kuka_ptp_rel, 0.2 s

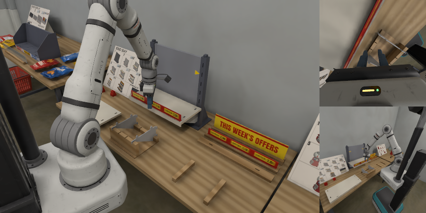R joints -32 29 115 0 36 71, 466 253 195, 1 0 -100, -62 -78 -1, 30. Torso joints 515. Base. Camera -27 -592 810, 46 71 -54, 84 -54 0

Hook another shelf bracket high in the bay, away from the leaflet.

PTP_REL {A1 0.57, A2 -0.58, A3 4.61, A4 -0.33, A5 -3.76, A6 -12.57}
